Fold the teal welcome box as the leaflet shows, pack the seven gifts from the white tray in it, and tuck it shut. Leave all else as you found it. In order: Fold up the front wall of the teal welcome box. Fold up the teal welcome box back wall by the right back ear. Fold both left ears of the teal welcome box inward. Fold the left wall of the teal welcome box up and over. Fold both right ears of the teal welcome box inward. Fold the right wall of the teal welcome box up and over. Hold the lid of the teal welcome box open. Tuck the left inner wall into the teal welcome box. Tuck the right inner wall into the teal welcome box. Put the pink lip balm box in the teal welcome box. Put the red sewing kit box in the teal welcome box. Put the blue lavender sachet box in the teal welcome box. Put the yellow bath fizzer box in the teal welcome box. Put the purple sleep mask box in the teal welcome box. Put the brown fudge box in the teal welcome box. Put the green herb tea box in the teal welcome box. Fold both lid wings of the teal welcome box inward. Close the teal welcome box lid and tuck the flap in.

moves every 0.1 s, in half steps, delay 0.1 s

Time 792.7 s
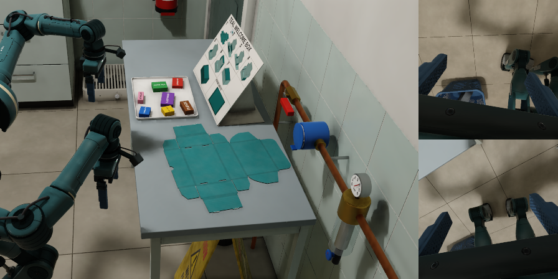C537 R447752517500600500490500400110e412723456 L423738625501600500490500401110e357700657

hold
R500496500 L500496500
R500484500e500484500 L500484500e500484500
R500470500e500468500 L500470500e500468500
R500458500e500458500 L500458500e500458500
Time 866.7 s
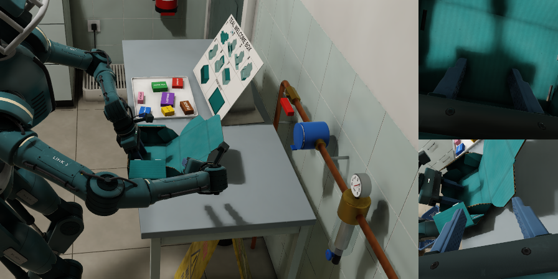C537 R507756557478550584594533505065e451718480 L465790600541591503505500400059e417738669

R516512529499500504504
R528524557499498508500
R520530566
R506530556
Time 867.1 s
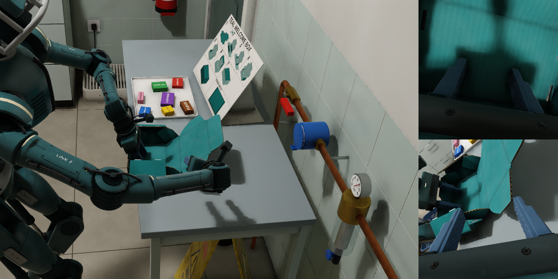C537 R509759563476550583593536505069e454720489 L465790600541591503505500400059e417738669

R495530548
R488530549
R486530548
R487526545500500500497
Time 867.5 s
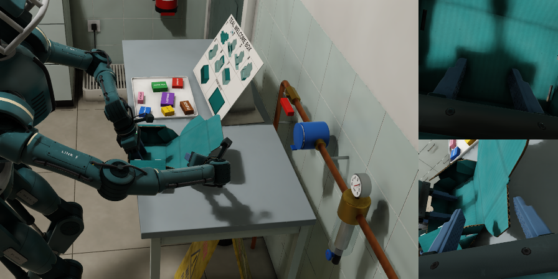C537 R509765575475550583593537506069e455723498 L465790600541591503505500400059e417738669

R480514527500500498500e498504490
R472498508501500494494
R468488497502500488500
R466484497500500486492
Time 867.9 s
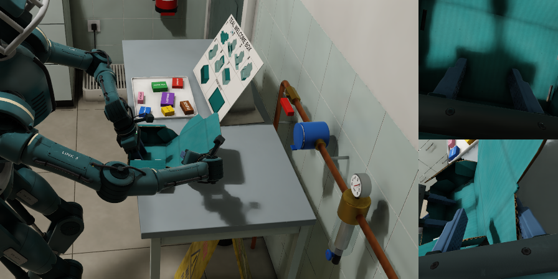C537 R504768581476550583594535506060e454725496 L465790600541591503505500400059e417738669

R466484497500500486500
R468484497502500486491
R468486499502500486500
R470488499500500484490
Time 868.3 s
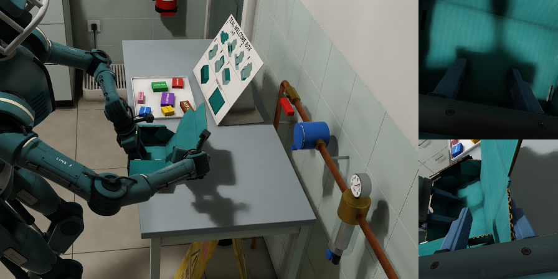C537 R496764580482552584597524506044e451724484 L465790600541591503505500400059e417738669

R470492499500500486500e489484466
R471494502502498488491e490486472
R473494502502498488500e490494476
R478498501500500488492
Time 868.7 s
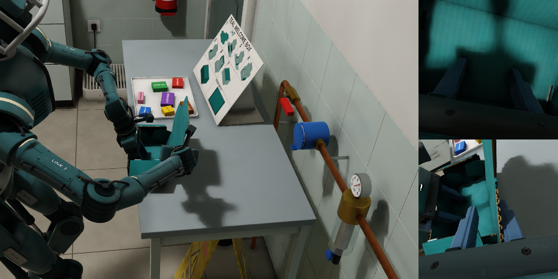C537 R489762580488553584599513506026e449721477 L465790600541591503505500400059e417738669

R480498499500500490500
R482500499501500492492
R488500500501500492500
R492502501501498494491
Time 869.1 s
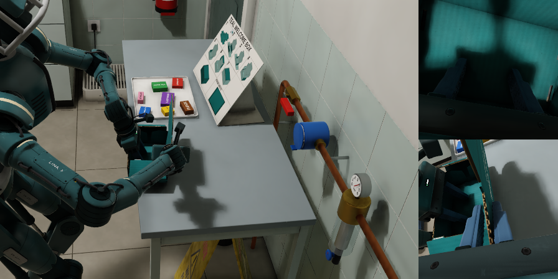C537 R485761580492553584600505506010e447720472 L465790600541591503505500400059e417738669

R500502500
R504502501
R504502501500500502500
hold
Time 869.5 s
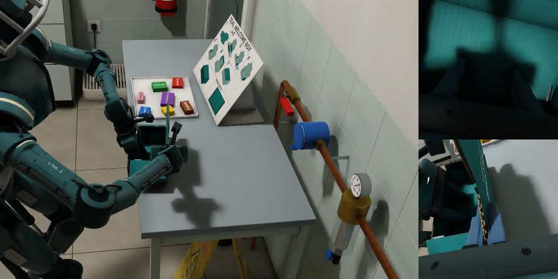C537 R484761580494553585600502507003e446721472 L465790600541591503505500400059e417738669

hold
R500504500
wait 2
R506504501 L506512501
R512504502500498502500 L512512502500498500500
R520504503500496502500 L522512501500496500500
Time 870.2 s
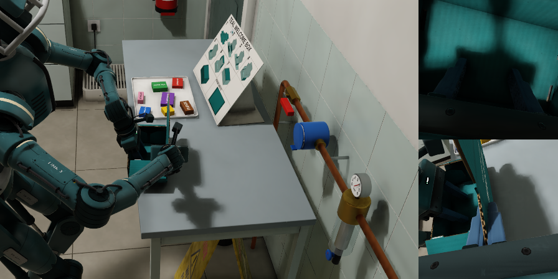C537 R485761580494553585600502506002e446721472 L465790600540591503505500400059e417738669

R528504504500494500500 L528512500500494500500
R534504505500492500500 L535512499500494500500
R536504506500492500500 L536512502500492500500
R536504506500494500500 L536512502500492498500
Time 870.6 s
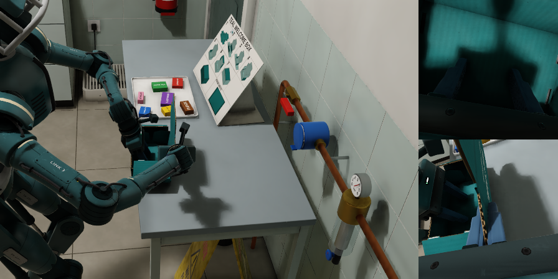C537 R490761581490553584599503511002e448722477 L470790600540592504509500400059e419738666

R532502505498494500500 L532512501500494498500
R525502506498496498500 L526514502
R518502503 L518514501500498500500
R510502502 L510514502500498500500
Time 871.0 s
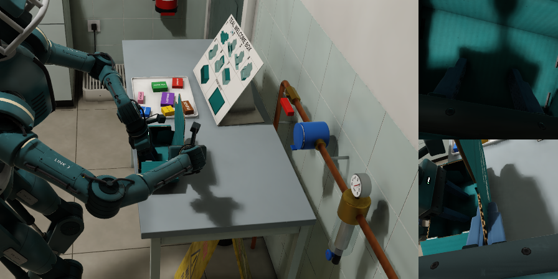C537 R496761581486553584599503515002e451723483 L476790600540591506513500401059e421738664

hold
hold
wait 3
R504504501
hold
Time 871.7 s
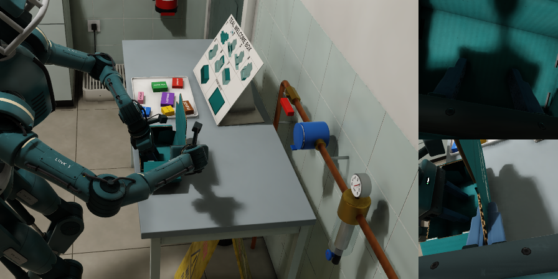C537 R497761582486553584599503515002e451723484 L477790599540591506514500401059e421738663

hold
hold
R496504499e501490494
R490504498
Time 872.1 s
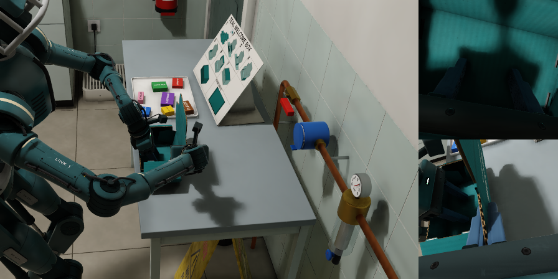C537 R497761582486553584599503515002e451723484 L477790599540591506514500401059e421738663

R488506498
R488508498
R492510499500498502500
R496512499 L500508502
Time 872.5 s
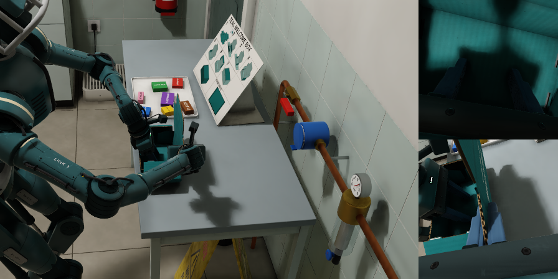C537 R495761581487553584599501515002e451722482 L477790599540591506514500401059e421738663

L494486499
L486460498500500500504
L484436498498498498500e508474511
L484430502497498495500
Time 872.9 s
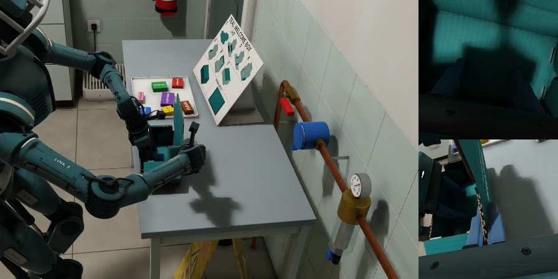C537 R495761581486552584599501515002e451722482 L475784599540591506514500401063e421737664

L486424510496500489500
L492420523492500485505
L501434543487498480500
L513456563482496475505
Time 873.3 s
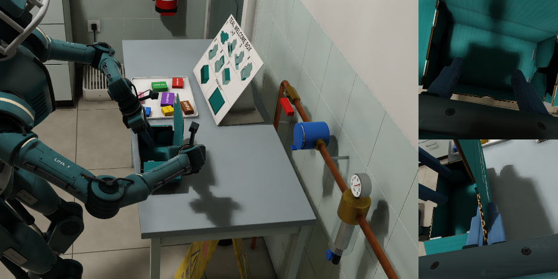C537 R495761581486552584599501515002e451722482 L472767602549587501514494401068e420731670

L521480576478494474500
L524494581478494474505e405486578
L526500583478496474500e402480568
L524504581475496476500
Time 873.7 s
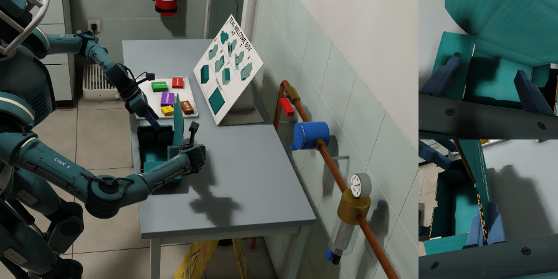C537 R495761581486553584599501515002e451722482 L476763619565576491515475404078e404728686

L517512571467496481500
L510518556462496486500
L503512531475498492500
L503504509490500496505
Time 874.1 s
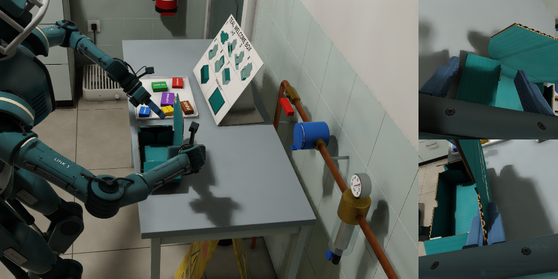C537 R495761581486553584599501515002e451722482 L479766634574563477514452413078e384724696

hold
L500502500500500500497
R496512499498500502500
hold
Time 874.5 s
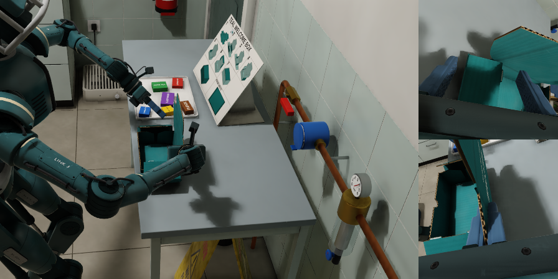C537 R495761581486553584599501515002e451722482 L479766634575561475513450414080e382723696

hold
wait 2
L503518496500500500503
L503536494500500500506
L503544494
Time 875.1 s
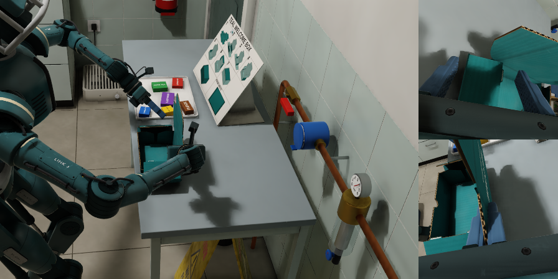C537 R495761581487553584599501515002e451722482 L479767633575561475513450414083e382724696

L504540490
L506526473
L507508455500500500497
L507496455500500500507e531518483
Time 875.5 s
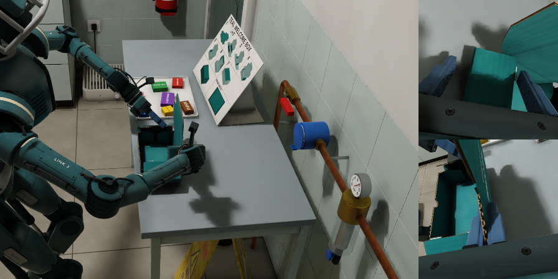C537 R495761581487553584599501515002e451722482 L480775630575561475513450414086e384730694

L506492460502500500490
L505494468506500501500
L504500476512500502482
L502506486526502504500
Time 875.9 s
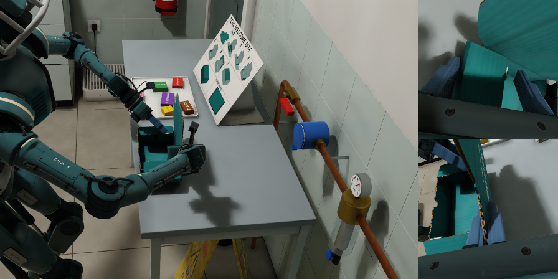C537 R495761581487553584599501515002e451722482 L481774622575562477513452413076e390734690

L503508496540502506491
L502510502546500505500
L501510506546500505500
L499510508540500506500
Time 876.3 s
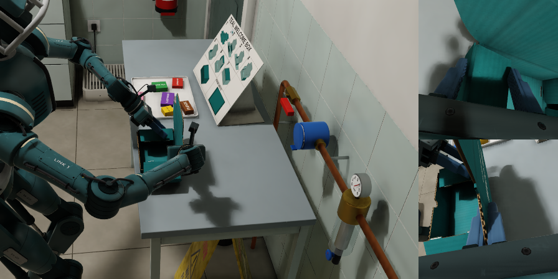C537 R495761581487552584599501515002e451722481 L482775620572569493514476404058e398736685

L499512508532500505490
R494512499 L501518508520500503500
R490512498 L501524508508500501492
R488512498 L499528506e496502501
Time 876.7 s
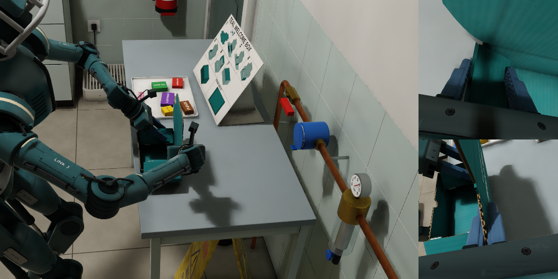C537 R495761581487553584599501515002e451722481 L481778622570571510514500401048e404737680

R488512498 L498528502498500500492
R490512498 L500526502
L499524504500500502486
L501514508
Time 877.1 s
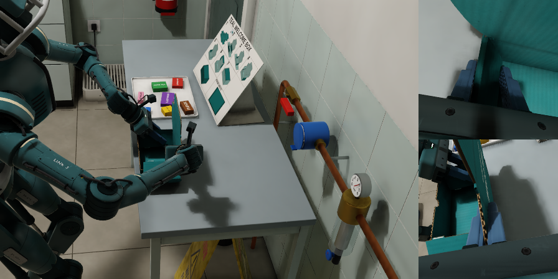C537 R494761581487553584599500515002e450722480 L481784623570570510514500401033e403738680

L499506508500500500483
L499500506
L500498502498502500494
L500496500500500500495
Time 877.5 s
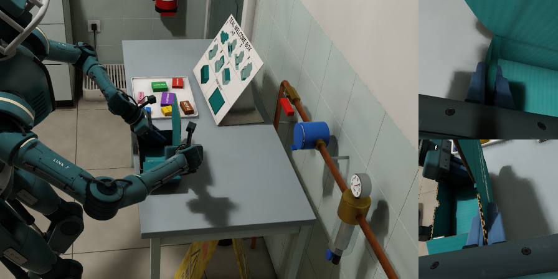C537 R494761581487553584599500515002e450722480 L481785625570571511515501401009e402738681

L500494500
L502490500498502500500
L502490500
hold
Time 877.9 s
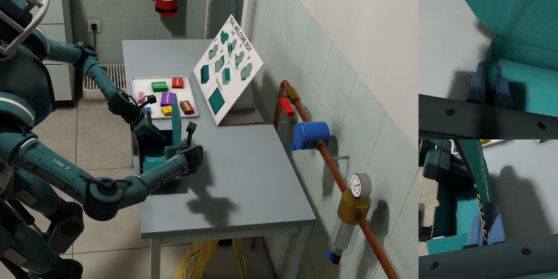C537 R494761581487552584599501515002e450722480 L481785625569571511515502401008e402738681

hold
L503502496496502497508
L502512498
L500520498
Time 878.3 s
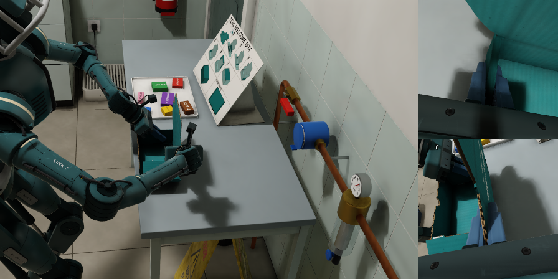C537 R493761581487552584599501515002e450723480 L481785625570571511514501401009e402738681

L498524498
L498532498
L498540498
L498546498
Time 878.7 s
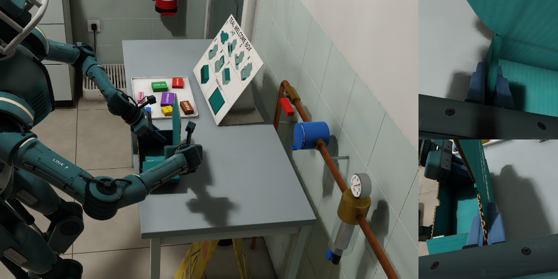C537 R493761581487553584599501515002e450722480 L481786625571570510514501401009e401739681

L498548498497500504508
L498546498498500502500
hold
hold
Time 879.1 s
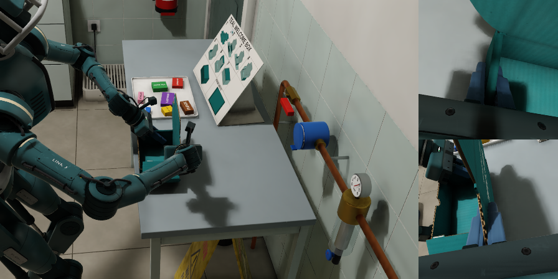C537 R493761581487553584599500515002e450722480 L481787625569571510514501401010e401739681

hold
L500546498500500498509
L500548498
L500548498
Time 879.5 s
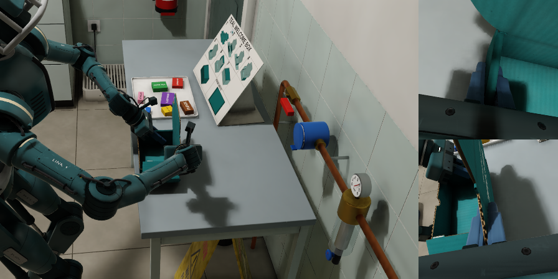C537 R493761581487553584599500515002e450722480 L481787625568572510514501401010e401739681

hold
hold
hold
hold
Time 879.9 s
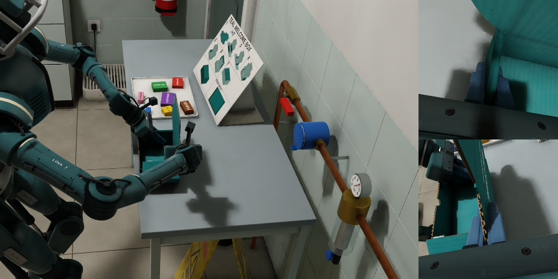C537 R493761581487553584599500515002e450722480 L481788625568573510514500401010e401739681

hold
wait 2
L500530498501500494490e496508497
L500516498
L502506498
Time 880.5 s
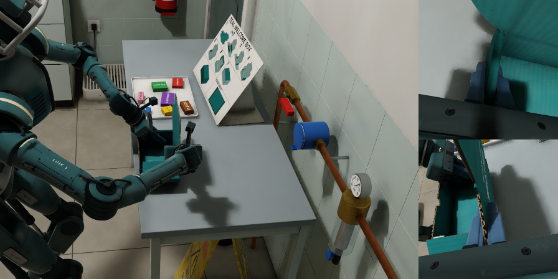C537 R493761581487553584599501515002e450722480 L481788625568573510514501401010e402738681

L502498498499500494515
L500498498499500494514
hold
L500506502500500498500
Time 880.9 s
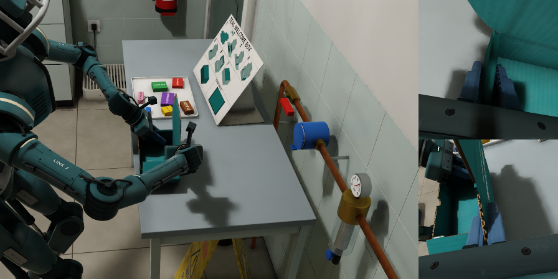C537 R493761581487553584599501515002e450722480 L481786625570571510514500401024e402738681

L500504502
L500496502
L500488502
L502490500
hold
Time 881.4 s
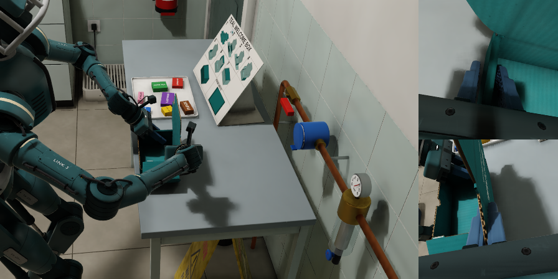C537 R493761581487553584599501515002e450722480 L481785625570571510514500401024e401738682

hold
hold
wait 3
L500508500500500500490
L500516500500500500476
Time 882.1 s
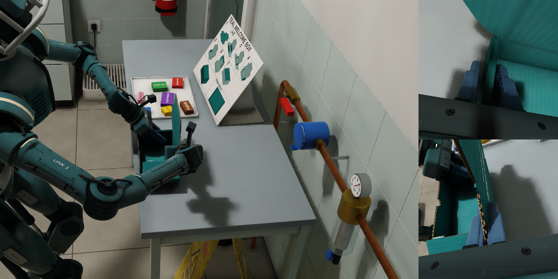C537 R493761581487553584599501515002e450722480 L481785625570571510514500401022e401738682

L500514500
L500510498
L500512498
L500514498
L500516498
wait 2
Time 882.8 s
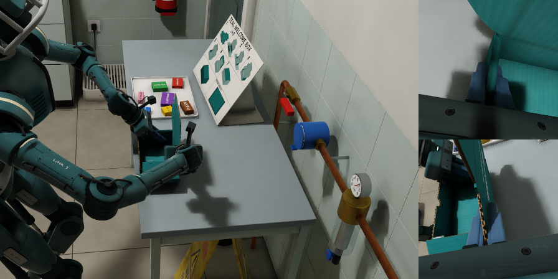C537 R493761581487553584599501515002e450722480 L481786625570571510514500401009e401739681

R502508500
R504504499499498504524
hold
R504500501500500500500
hold
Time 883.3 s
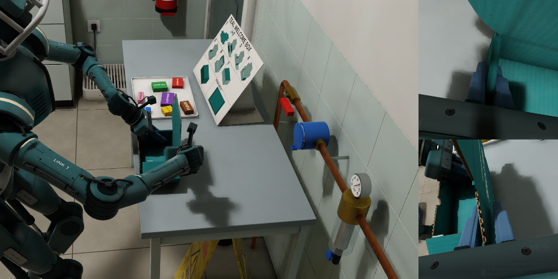C537 R494762581485553584599502516020e450723481 L481786625570571510514501401009e401739681

R502500500
hold
R503500496500500502504
R505490481
R508476461500500500504
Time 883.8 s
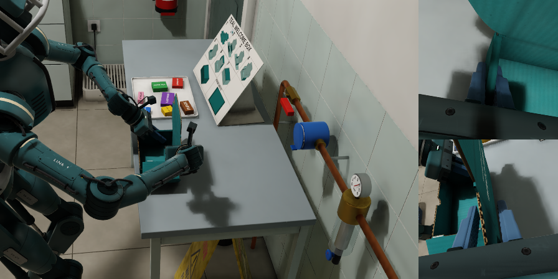C537 R494761581486553584599502516030e450722481 L481786625570571510514500401009e401739681

R511462441
R513456431500504502507
R502462434502524510500e466470432
R489470442505544517508e448470415
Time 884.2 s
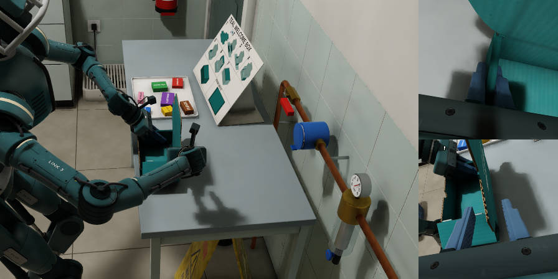C537 R495754569487553584599503514041e447719473 L481786625570571510514500401009e401739681

R476486458505554521500
R469502475505556523509
R468512485505552521500
R469514489505548519508
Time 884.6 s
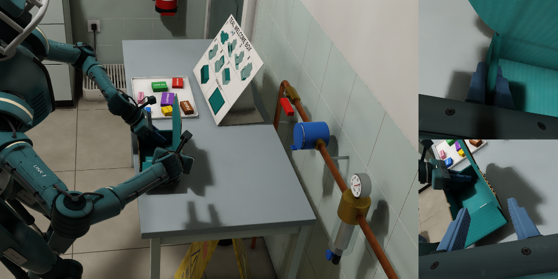C537 R491750559511550586596517477058e436713456 L481786625570571510514501401009e401739681

R477512494503540517500e485458481
R488510500504530513500e499458494
R494510501502524510500e504470501
R493512503502522510500e502496502
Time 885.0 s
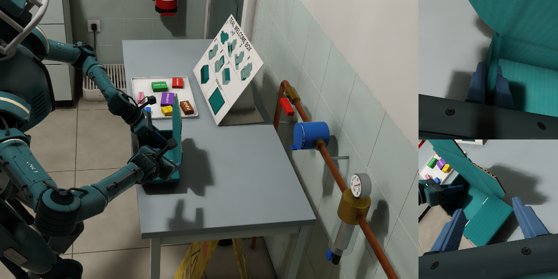C537 R485752558531550581582528451066e431705451 L481786625570571510514500401009e401738681

R493512503502522510507e494522497
R495516505502528512500e492548499
R500520510502536514500e497564508
R506522513503544517506
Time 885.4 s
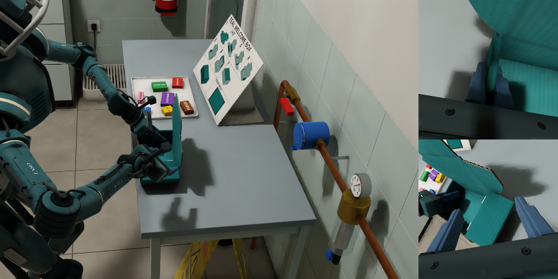C537 R483755559541552575570535438073e431709451 L481786625570571510514500401009e401739681

R513528520505550519500
R516532527505556519507
R517534531505558521500
R515534531505554519500
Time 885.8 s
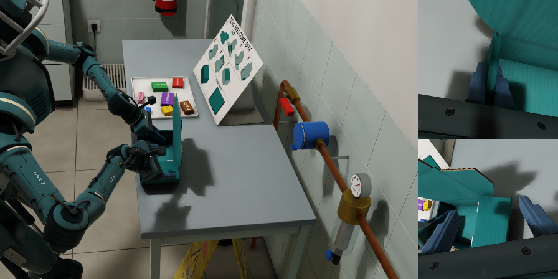C537 R485761563558556559538545419086e434724458 L481786625570571510514500401009e401739681

R511522518504534513500
hold
R500502500
hold
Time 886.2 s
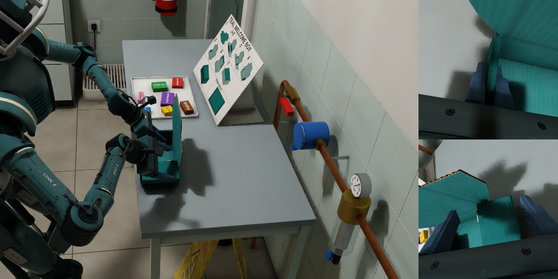C537 R488765567566561544511550414086e438732468 L481786625570571510514500401009e401739681

R502506502
R504522503e500502502
R504538503e497510504
R504544503e493518505
